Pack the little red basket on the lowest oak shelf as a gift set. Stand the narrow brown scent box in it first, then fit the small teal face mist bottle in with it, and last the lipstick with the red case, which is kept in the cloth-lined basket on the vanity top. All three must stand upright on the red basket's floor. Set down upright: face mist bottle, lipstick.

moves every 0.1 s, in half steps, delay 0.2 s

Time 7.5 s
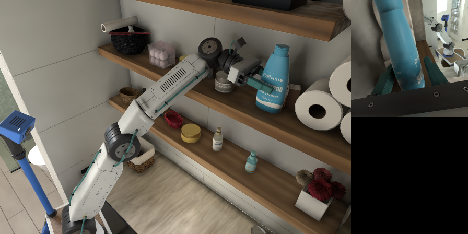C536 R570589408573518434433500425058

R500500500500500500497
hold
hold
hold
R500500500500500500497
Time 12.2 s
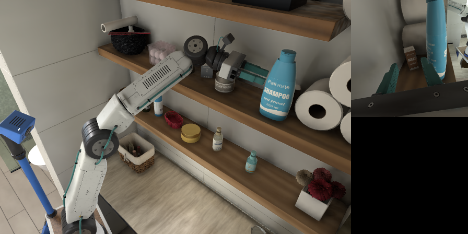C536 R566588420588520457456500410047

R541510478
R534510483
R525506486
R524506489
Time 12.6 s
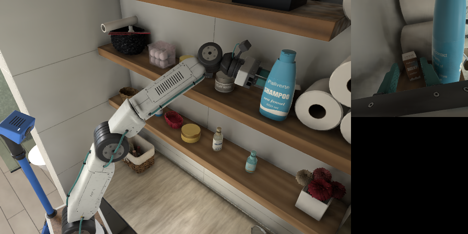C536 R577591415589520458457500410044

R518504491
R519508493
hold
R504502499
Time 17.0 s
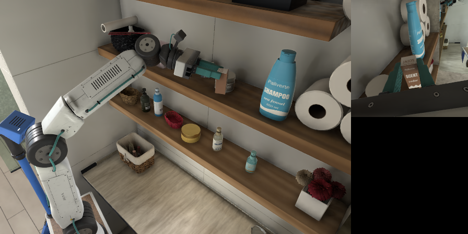C536 R528584421594520471471499404030

R420550521501486502500
R425560528503482503500
R432570536503482503500
R439576542503480501500
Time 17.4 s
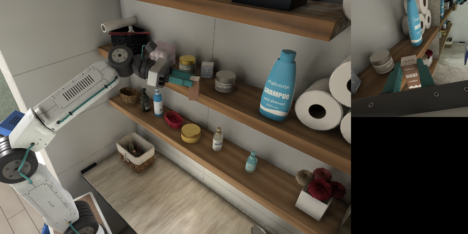C536 R508593424596519480480497402030

R448580549503478501500
R452580554503478503500
R461580561501478504500
R467576566501478502500
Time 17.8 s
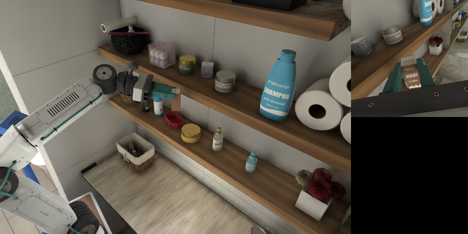C536 R494609433598520495495499400030

R475572571500478500500
R484568577500478500500
R488564583500476500500
R492562588500476500500
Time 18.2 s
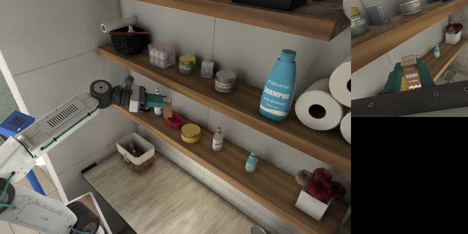C536 R487626448597521511511500401030

R496560591501476497500
R499558594501476497500
R500556596500476500500
R503556593500478500500
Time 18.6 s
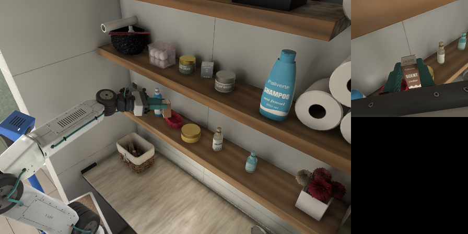C536 R485640467594520528529500404030

R503548582500480500500
R502540570500482500500
R501530549500486500500
R502522529500492500500
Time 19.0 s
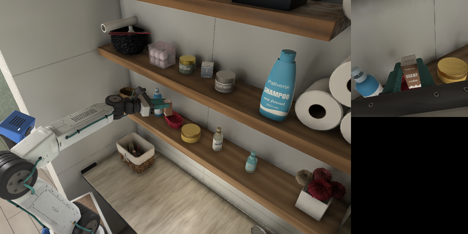C536 R486652487588520543544500410030

R500510513500496500500
hold
hold
hold
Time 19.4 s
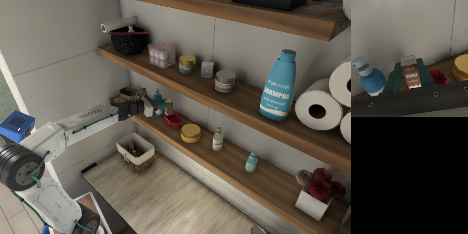C536 R486657495585520549550500414030

R509502501500498500500
R518508502500496500500
R514520503
R507530502
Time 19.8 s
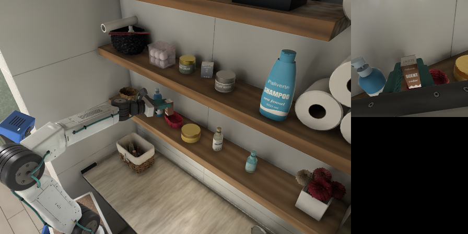C536 R487658495584520550551500414030

R503532501
R500528500
R497524499
R500518500500500500510
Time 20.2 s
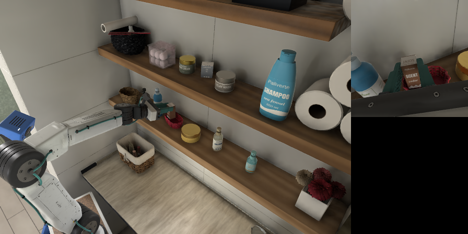C536 R489664495584520551552500415030

R500510500500500500507
hold
hold
hold
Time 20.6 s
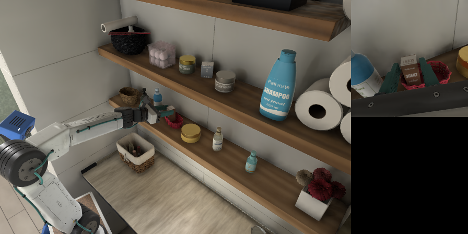C536 R489667495584520551552500415040

hold
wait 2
R492496495
R482494487
R477492483
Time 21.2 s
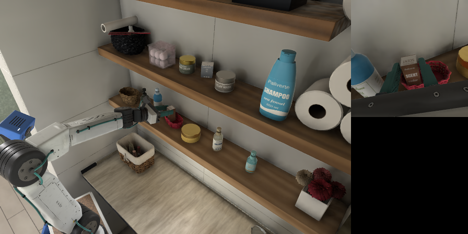C536 R489667495584520551552500415037

R477492483
R478490476497496497500
R486490467492494495500
R506484449482488487500
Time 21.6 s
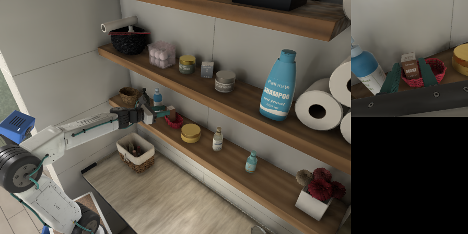C536 R484665492584520551552500415037

R528484436473484478500
R543486431460482472500
R554490433450480469500
R555490437447482466500
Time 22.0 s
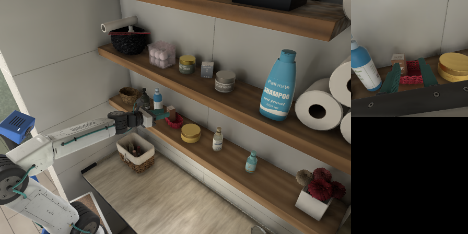C536 R485662481581518556558483420037

R554492444445484467500
R550494451445484467500
R549498454445484467500
R548496457446484469500
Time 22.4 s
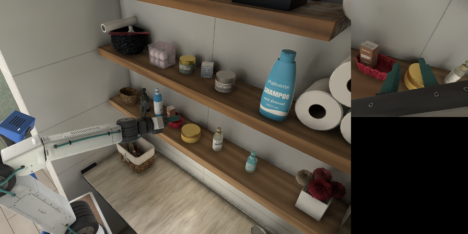C536 R496660467578522559559441445037

R546496457443484472500
R544498458443482472500
R542496459443482472500
R545498460443482472500
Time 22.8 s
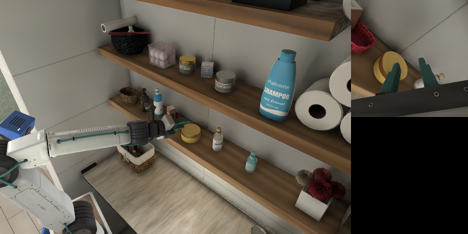C536 R507659458576530558546413484037

R544498458443482472500
R544498458443480474500
R544496458443480474500
R549498458443478474500
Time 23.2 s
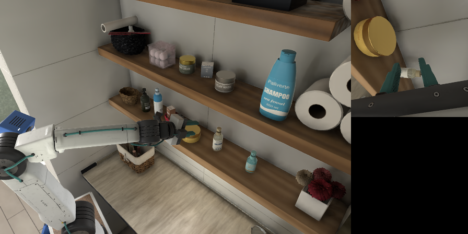C536 R517659448575539553526408530037

R550498456444478476500
R555498452444476476500
R558498450444476476500
R563498447444474476500
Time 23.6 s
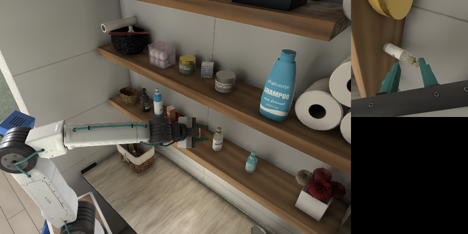C536 R527658439574547547501428569037

R568496443445472478500
R578498439449474478500
R579500438454474481500
R573500445464478484500
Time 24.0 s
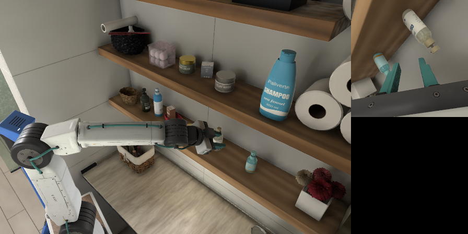C536 R541658427574553541475465590037

R562498454474484488500
R545498466482488492500
R528500479490492495500
R514500491
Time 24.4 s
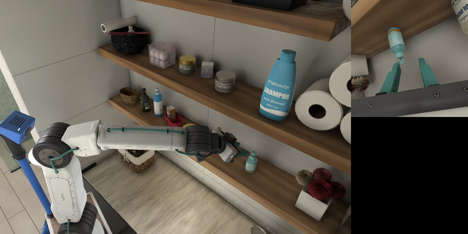C536 R557658414574556538457495590037

hold
hold
hold
R503504503500502496497
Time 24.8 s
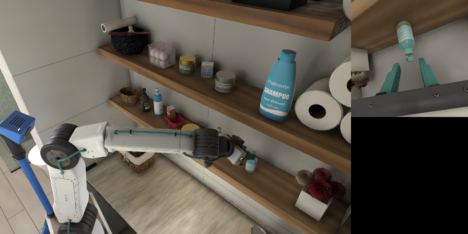C536 R561658411573556539454500589037

R511510507502504495496
R522520513
R532526516501502497500
R529520515
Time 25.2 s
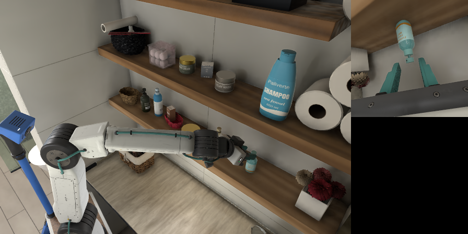C536 R562659412575554538455500589037

R519514512
R510506505
R503502501
R500500500
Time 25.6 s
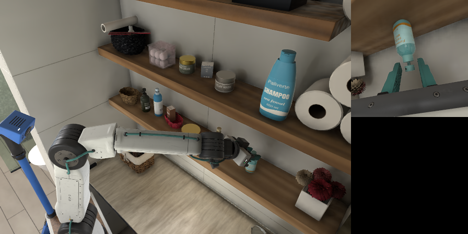C536 R568663415576553537456500590033

R500500500500500500497
hold
hold
R500500500500500500496
R500500500500500500497
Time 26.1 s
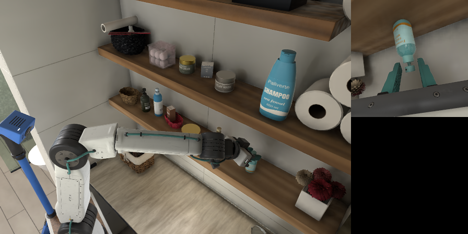C536 R568663415576553537456500590032

hold
R498500501500500500497
hold
R500500500500500500497
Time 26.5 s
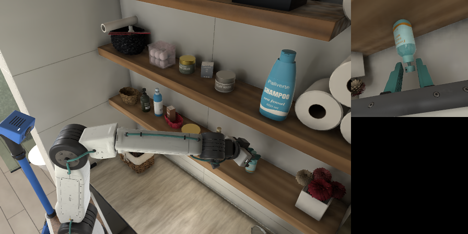C536 R568663415576553537456500590024

hold
R500500500500500500497
hold
R500498500500500500497
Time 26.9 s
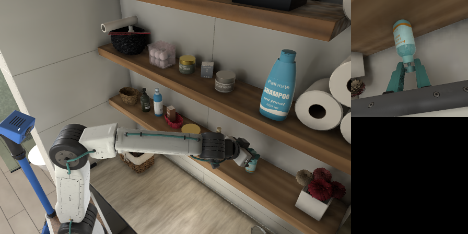C536 R568664415576553537456500590019

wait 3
R500494500
R500490500
R496486501
R493484503
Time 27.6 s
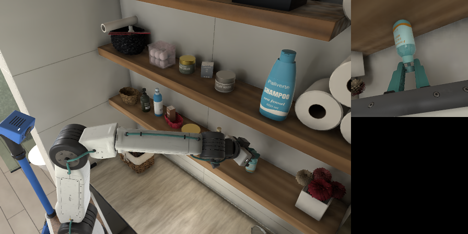C536 R568663415576553537456500590019

R480480510500498500500
R465478515
R445474525498496501500
R430474535499494503500
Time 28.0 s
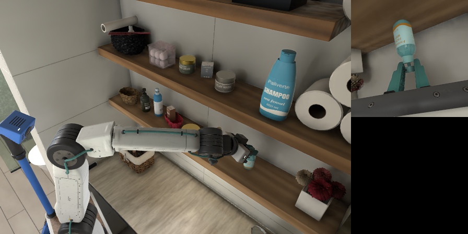C536 R565659417576553538455500589019

R418476543499494503500
R411478548497494503500
R411482552497492503500
R414484556499490503500
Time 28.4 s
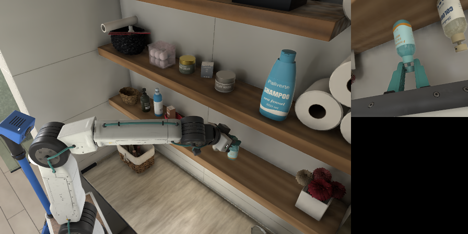C536 R549654425573555540452501588019

R420484560498492501500
R424486565500492500500
R428488570502490499500
R432488575504490499500
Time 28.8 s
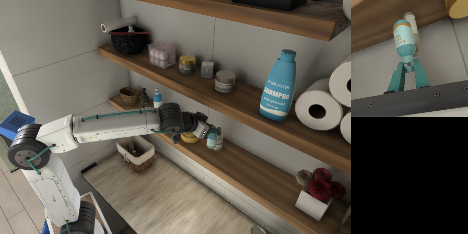C536 R531650438571556543447502585019

R435490582506490498500
R437494583503488497500
R440498584501488497500
R442500586503488497500
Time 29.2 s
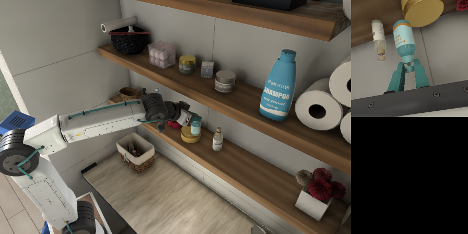C536 R516648455568554550441500581019

R446504589501486497500
R447508588499486498500
R457514578498490501500
R464516563498492501500
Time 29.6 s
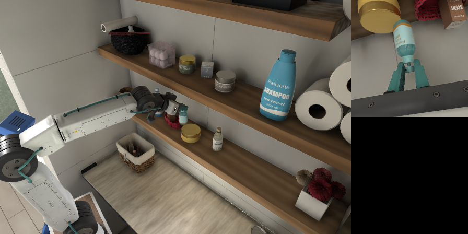C536 R503649475564552556433501575019

R476516545
R485512529501496502500
R493508515
hold
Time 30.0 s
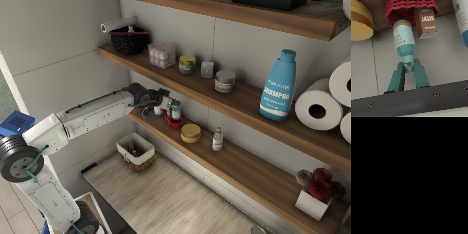C536 R497652487561553559430502571019

hold
hold
R503504503
R505510507
R502522506
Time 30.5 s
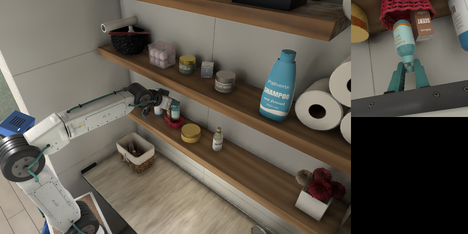C536 R496653488560553559429501571019

R497530503
R497530503
R499524503
R499520503
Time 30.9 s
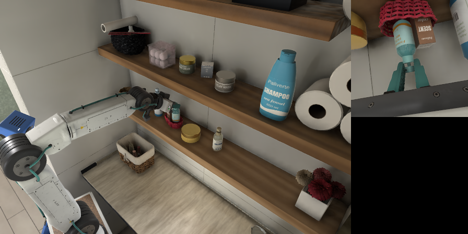C536 R496658490561553559429501571019

R498516501501500502507
hold
R500502500500500500500
hold
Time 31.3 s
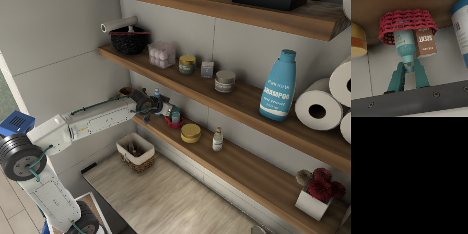C536 R496662490560553560429500571019

hold
hold
R496492495
R493482492
R489476489
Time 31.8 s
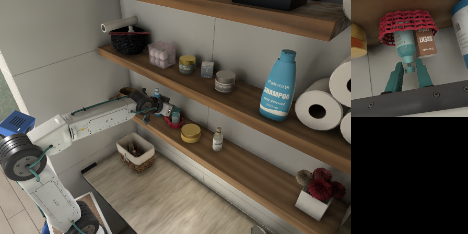C536 R496662490560553559429501571026

R487476488
R482476485
R475482484498500501500
R461490480497498503500
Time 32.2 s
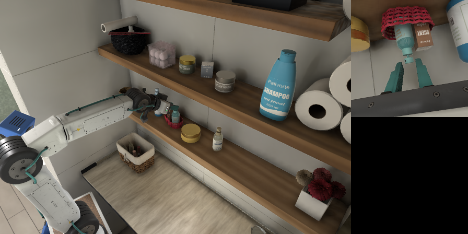C536 R494657487560553559429501571026

R446502480496498506500
R427522482493498509500
R418544486491496510500
R415560489492494512500
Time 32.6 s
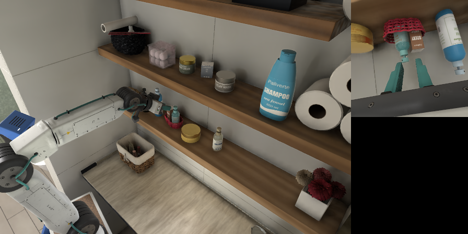C536 R483656483558556559429500570026

R418568492490492512500
R423574499490492512500
R427576506492492512500
R432582512492490512500
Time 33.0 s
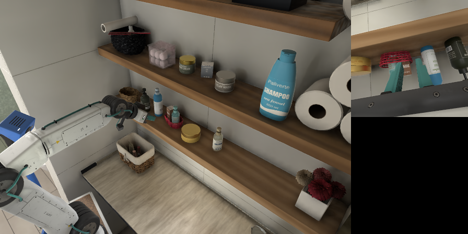C536 R465670481550565557426499567026

R439586519490488512507
R448588528489486511500
R456588536490484508500
R462588542491482505500
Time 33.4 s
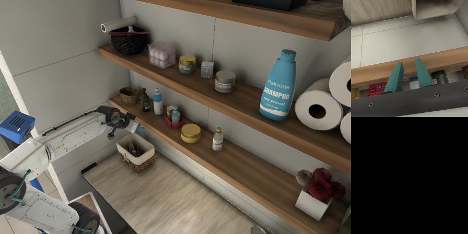C536 R451688485540573555421497561026

R468588546491482505500
R474588550493482503500
R476588551493480503500
R478586555493480503500
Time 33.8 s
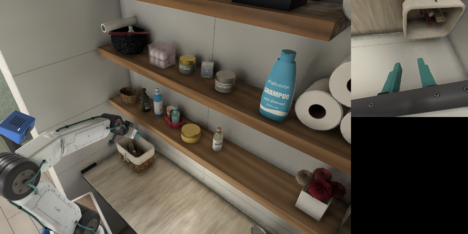C536 R443708495530578555414498550033

R480584556494482502500
R483584558494482502500
R485582557494482502500
R486582559494484502500
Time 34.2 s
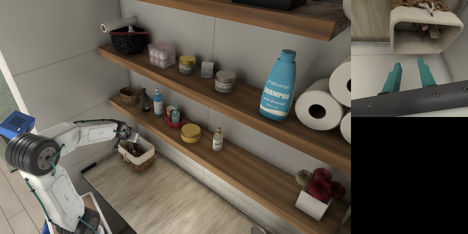C536 R439727507521581554407499538033

R487580558494484500500
R490572553494486500500
R491556544496490501500
R492540531498492501500
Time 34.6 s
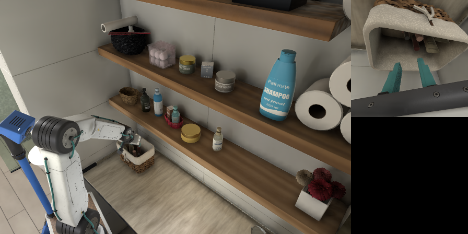C536 R436746520514584552403500526033

R495526521
R497512510500498500500
hold
hold
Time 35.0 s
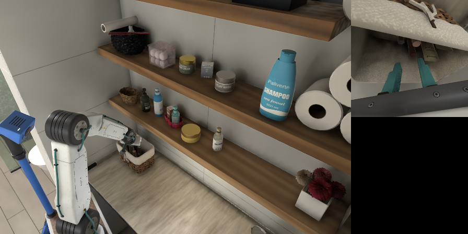C536 R435754526511585551402500521033

hold
R501502502499502503500
R501502504499506503497
R503504507497512503500
R504506511495516504500
